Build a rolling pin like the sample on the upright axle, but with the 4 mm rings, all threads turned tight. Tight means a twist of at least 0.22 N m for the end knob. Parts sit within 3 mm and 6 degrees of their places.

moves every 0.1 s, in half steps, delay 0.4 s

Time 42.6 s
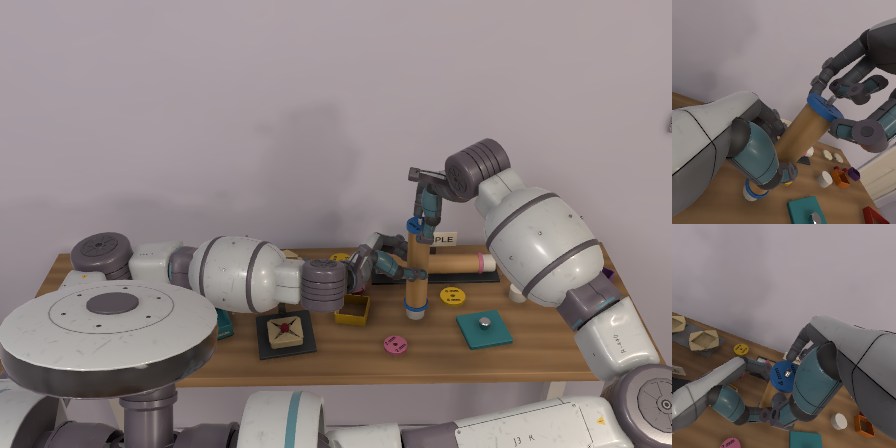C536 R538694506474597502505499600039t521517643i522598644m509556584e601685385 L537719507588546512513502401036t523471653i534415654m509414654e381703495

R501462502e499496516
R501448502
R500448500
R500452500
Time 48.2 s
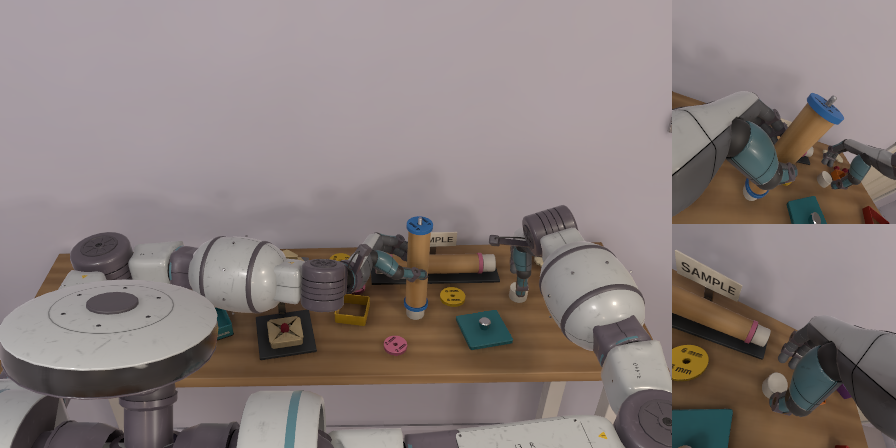C536 R598742517500600500522500598053t521521653i534595655m509595654e603693377 L537719507588546512513501401036t522471653i534415654m509414654e381703495

hold
hold
Rt500504500i500497500m500497500
Rt500505500i500495500m500495500
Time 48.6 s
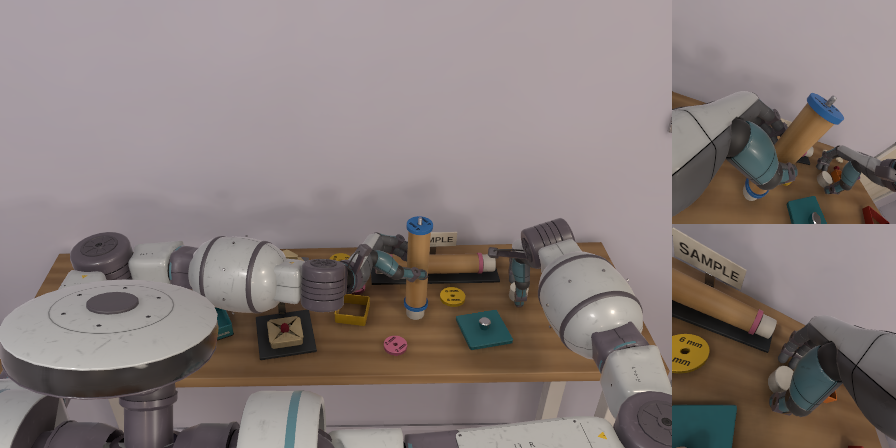C536 R598748517500600500522500598053t521521653i534595655m509595654e603694377 L537719507588546512513501401036t522471653i534415654m509414654e381703495

Rt500505500i500495500
Rt500505500i500495500m500495500
Rt500504500i500495500m500495500
Rt500505500i500495500m500495500
Rt500505500i500495500m500495500
Rt500505500i500495500m500495500
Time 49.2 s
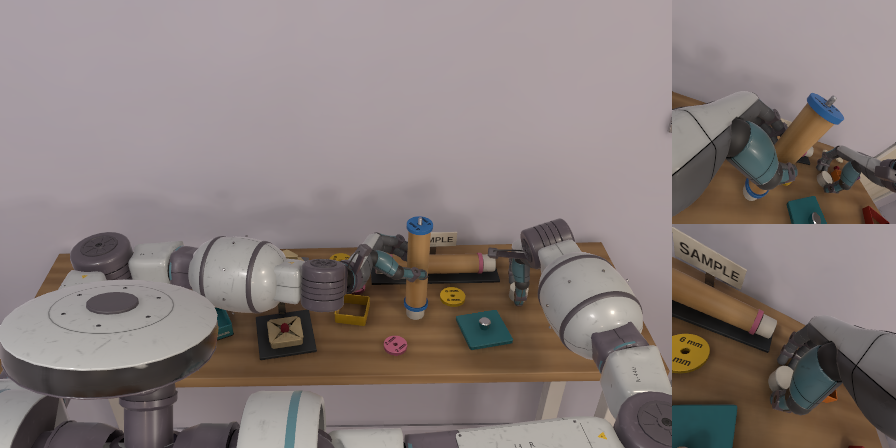C536 R598748517500600500522500598045t521525653i534590655m509591654e603694377 L537719507588546512513501401036t522471653i534415654m509414654e381703495

Rt500502500i500499500m501500500
Rt501515496i499494498m500494497
Rt503530491i498487496m499488495
Rt504539486i498481494m499482493
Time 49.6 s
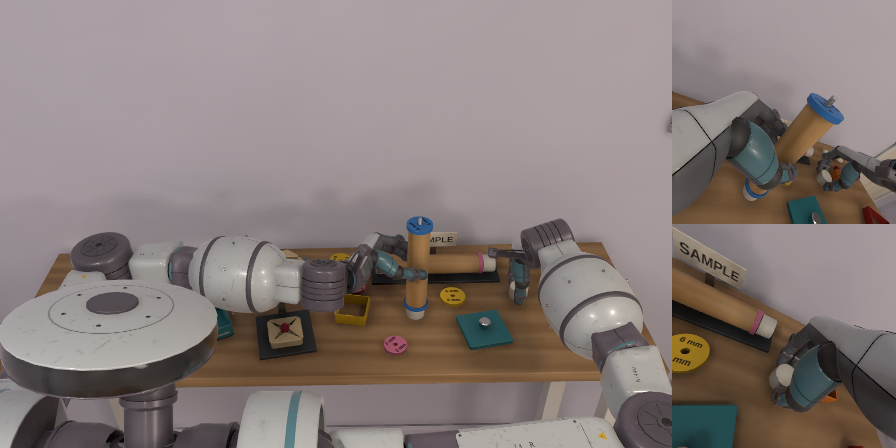C536 R598748517500600500522500598035t521530654i534585655m509585655e603694377 L537719507588546512513501401036t522471653i534415654m509414654e381703495

R501496502t504537486
R501486502t504537486i498480494m499481493
R500470500i497480494
R500454500t504536487
